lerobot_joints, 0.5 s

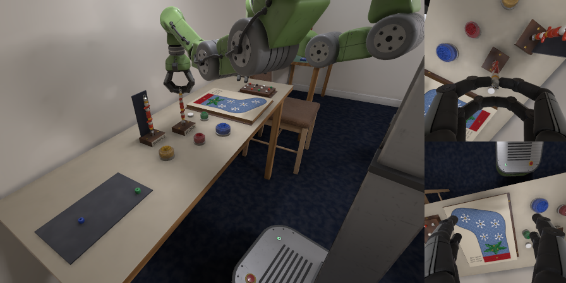R joints 8 -27 87 59 105 165 7, 451 -247 206, 0 0 -100, 0 100 0, 126, tips 18 -74 147, 18 74 147, -18 74 147, -18 -74 147. L joints -18 35 24 50 127 139 6, 615 20 166, 0 0 -100, 76 65 0, 7, tips 18 11 130, 18 -12 130, -18 -5 129, -18 5 129. Torso joints 742. Base. Camera -62 567 495, 57 -61 -55, -74 -67 -2
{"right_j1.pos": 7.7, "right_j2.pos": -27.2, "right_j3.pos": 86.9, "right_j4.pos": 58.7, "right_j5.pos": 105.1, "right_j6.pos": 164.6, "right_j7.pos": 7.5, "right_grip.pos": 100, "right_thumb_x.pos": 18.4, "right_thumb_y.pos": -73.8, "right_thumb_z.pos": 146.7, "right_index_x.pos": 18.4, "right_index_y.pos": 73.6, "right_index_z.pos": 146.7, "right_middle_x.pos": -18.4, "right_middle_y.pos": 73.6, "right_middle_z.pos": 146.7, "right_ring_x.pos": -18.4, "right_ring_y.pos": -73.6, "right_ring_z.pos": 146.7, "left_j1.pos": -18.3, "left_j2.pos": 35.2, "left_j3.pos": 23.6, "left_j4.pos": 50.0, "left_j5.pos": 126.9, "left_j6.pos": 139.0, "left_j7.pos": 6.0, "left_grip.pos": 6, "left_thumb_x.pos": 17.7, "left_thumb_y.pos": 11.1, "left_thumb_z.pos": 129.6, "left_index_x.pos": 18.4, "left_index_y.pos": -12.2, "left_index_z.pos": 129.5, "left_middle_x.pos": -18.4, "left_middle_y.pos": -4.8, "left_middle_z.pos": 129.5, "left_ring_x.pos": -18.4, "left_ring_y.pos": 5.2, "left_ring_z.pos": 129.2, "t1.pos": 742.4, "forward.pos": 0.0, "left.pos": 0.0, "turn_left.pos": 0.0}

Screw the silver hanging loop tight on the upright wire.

{"right_j1.pos": 7.7, "right_j2.pos": -27.3, "right_j3.pos": 86.9, "right_j4.pos": 58.7, "right_j5.pos": 105.1, "right_j6.pos": 164.6, "right_j7.pos": 7.5, "right_grip.pos": 100, "right_thumb_x.pos": 18.4, "right_thumb_y.pos": -73.8, "right_thumb_z.pos": 146.7, "right_index_x.pos": 18.4, "right_index_y.pos": 73.6, "right_index_z.pos": 146.7, "right_middle_x.pos": -18.4, "right_middle_y.pos": 73.6, "right_middle_z.pos": 146.7, "right_ring_x.pos": -18.4, "right_ring_y.pos": -73.6, "right_ring_z.pos": 146.7, "left_j1.pos": -19.0, "left_j2.pos": 33.6, "left_j3.pos": 26.7, "left_j4.pos": 48.2, "left_j5.pos": 126.7, "left_j6.pos": 138.8, "left_j7.pos": -10.0, "left_grip.pos": 7, "left_thumb_x.pos": 18.1, "left_thumb_y.pos": 12.2, "left_thumb_z.pos": 129.6, "left_index_x.pos": 18.4, "left_index_y.pos": -13.1, "left_index_z.pos": 129.9, "left_middle_x.pos": -18.4, "left_middle_y.pos": -5.9, "left_middle_z.pos": 129.6, "left_ring_x.pos": -18.4, "left_ring_y.pos": 6.2, "left_ring_z.pos": 129.3, "t1.pos": 742.4, "forward.pos": 0.0, "left.pos": -0.1, "turn_left.pos": 0.0}
